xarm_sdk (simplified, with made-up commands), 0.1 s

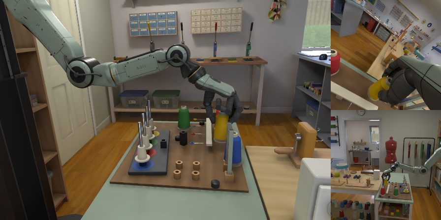R 793 84 991, 9 1 -100, 99 8 9, 37, tips 19 27 149, 31 83 150, 8 83 150, -13 50 69. Camera 846 -699 1282, -30 90 -31, 95 30 -4
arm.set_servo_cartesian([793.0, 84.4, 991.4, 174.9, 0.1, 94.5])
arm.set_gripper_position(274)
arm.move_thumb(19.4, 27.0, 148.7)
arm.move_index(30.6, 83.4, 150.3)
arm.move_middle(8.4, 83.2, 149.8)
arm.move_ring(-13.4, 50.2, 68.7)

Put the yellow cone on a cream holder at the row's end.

arm.set_servo_cartesian([782.8, 86.5, 1042.7, 174.9, 0.1, 94.7])
arm.set_gripper_position(163)
arm.move_thumb(20.4, 39.0, 146.6)
arm.move_index(29.7, 76.9, 149.1)
arm.move_middle(8.4, 77.6, 148.0)
arm.move_ring(-13.4, 51.0, 67.6)
